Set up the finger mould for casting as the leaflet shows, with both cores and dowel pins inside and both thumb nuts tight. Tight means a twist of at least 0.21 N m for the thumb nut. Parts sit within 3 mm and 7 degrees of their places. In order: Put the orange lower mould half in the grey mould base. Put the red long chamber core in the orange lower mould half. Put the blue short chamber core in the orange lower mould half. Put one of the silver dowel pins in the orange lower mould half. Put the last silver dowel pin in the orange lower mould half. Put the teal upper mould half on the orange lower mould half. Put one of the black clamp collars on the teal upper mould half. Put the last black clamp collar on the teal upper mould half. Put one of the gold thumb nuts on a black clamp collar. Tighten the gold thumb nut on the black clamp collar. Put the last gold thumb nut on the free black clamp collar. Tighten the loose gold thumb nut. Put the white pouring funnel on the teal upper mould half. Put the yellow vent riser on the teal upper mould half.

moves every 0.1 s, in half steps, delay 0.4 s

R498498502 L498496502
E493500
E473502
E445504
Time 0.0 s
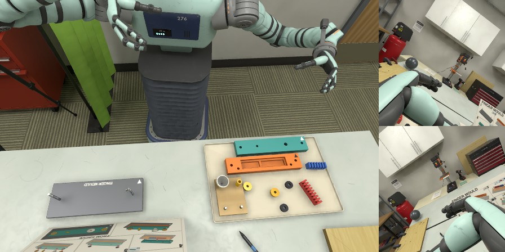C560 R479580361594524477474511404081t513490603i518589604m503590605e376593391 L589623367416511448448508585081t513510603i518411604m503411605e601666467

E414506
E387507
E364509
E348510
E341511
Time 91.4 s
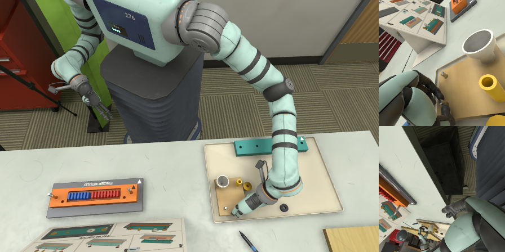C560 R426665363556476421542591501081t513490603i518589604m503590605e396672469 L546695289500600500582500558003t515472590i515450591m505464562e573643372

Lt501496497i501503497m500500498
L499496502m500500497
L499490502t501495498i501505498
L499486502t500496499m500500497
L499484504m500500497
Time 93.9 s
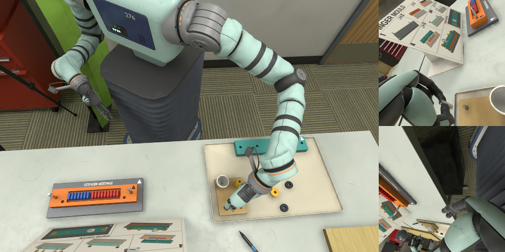C560 R426665363556475421542591501081t513490603i518589604m503590605e396672469 L531674290500600499570501571000t515471590i516455591m505463553e579633372

L419490508499462502500e463532454
L422492507497464503500e453538450
L423494508497464501500e443542449
L423496508497464501500
L422496507497464501500
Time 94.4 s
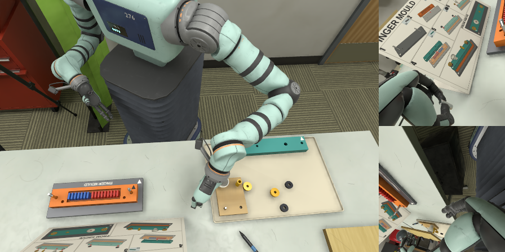C560 R426665363556476421542591501081t513490603i518589604m503590605e396672469 L506670292500600497542503591000t515471590i516455591m505463553e572639361

L419500508497462501500
L415504507497462501500
L408508509498464499500
L404512510498466499500
L404518510496468499500
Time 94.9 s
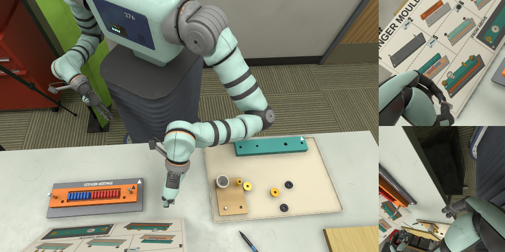C560 R426665363556476421542591501081t513490603i518589604m503590605e396671469 L485670293500600495507505600000t515471590i516455591m505463553e551653348

L410526510496472499500
L430534508498478499500
L451540507498484499500e453502501
L475540504500490500500e487498495
L495532503499494502500
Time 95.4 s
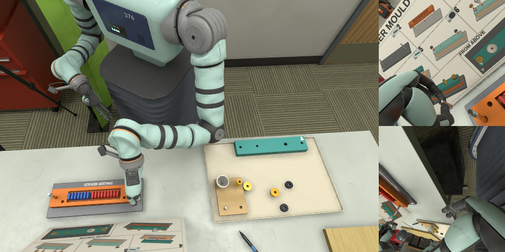C560 R426665363556475421542591501081t513490603i518589604m503590605e396671469 L459675295502600493476508597000t515471590i516455591m505463553e515665347

L502518501
hold
hold
hold
hold
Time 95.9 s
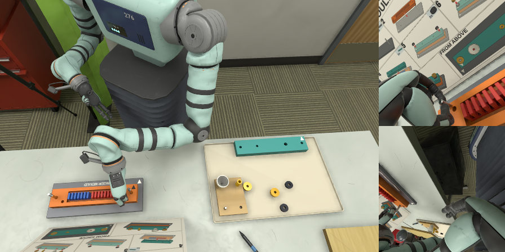C560 R426665363556475421542591501081t513490603i518589604m503590605e396672469 L452685296503600492467508594000t515471590i516455591m505463553e509666347

hold
L504498501
hold
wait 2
L502500501501500498500
L502502501
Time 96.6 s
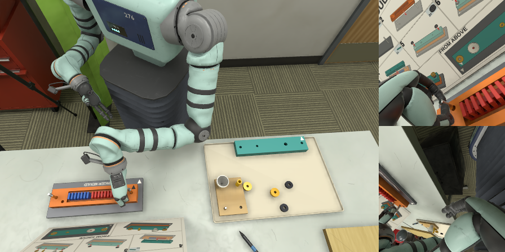C560 R426665363556475421542591501081t513490603i518589604m503590605e396672469 L452685296503600492467508594000t515471590i516455591m505463553e510666347

L502504501
L502504501
L499502502
L499500502
L501502503
L502502501
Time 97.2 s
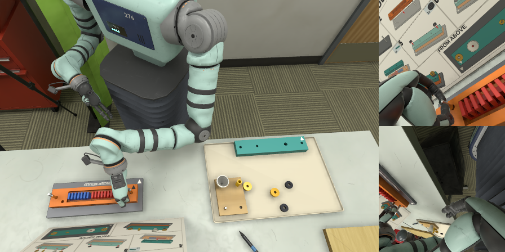C560 R426665363556475421542591501081t513490603i518589604m503590605e396672469 L453686296504600493467508594000t515471590i516455592m505463553e510666347

hold
hold
hold
L501500503
L501502503
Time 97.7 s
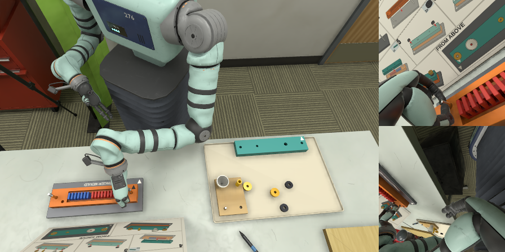C560 R426665363556475421542591501081t513490603i518589604m503590605e396672469 L452687295504600493467508594000t515471590i516455592m505463553e511666347

L502504501
L502504501
L501502503
L499502502
hold
hold
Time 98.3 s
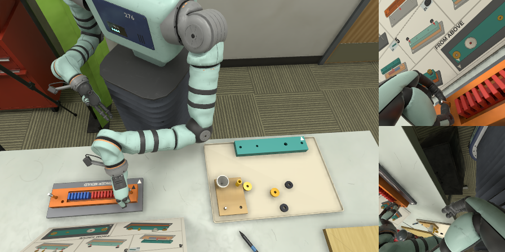C560 R426665363556475421542591501081t513490603i518589604m503590605e396672469 L453689295504600493467508594000t515471590i516455592m505463553e511666347

hold
Lt501498499i500502499
Lt500500499i500501500
L501496503t500501500i500499500
Lt500502500i500498500
Lt500502500i500497500
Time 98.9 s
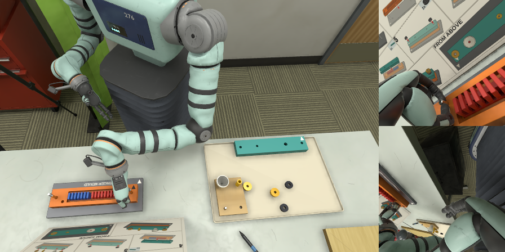C560 R426665363556475421542591501081t513490603i518589604m503590605e396672469 L452689296504600493467508594000t515471590i516455592m505463553e511666347

Lt500503500i500497500
Lt499506500i499492500m500501503
Lt500504500m500501506
Lm500501506
Lm500500505
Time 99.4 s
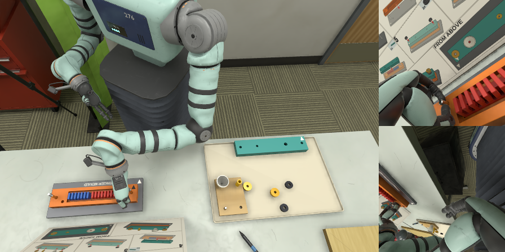C560 R426665363556475421542591501081t513490603i518589604m503590605e396672469 L453689296504600493467508594003t515473590i516452592m505463553e511666347

Lm500500504
hold
L502490501
L502478501
L502462501500502500500
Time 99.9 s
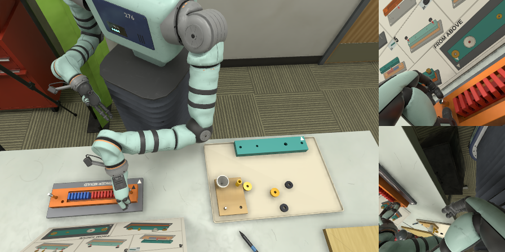C560 R426665363556475421542591501081t513490603i518589604m503590605e396672469 L453689296504600493467508594011t515477590i515445592m505464560e511666347

L504444501500504500500e486500497
L519428500500506500500i499499499e492500499
L539418498500510500500e501502503
L558422497500514500500i499499500e516500501
L576432494503518499500e536500500
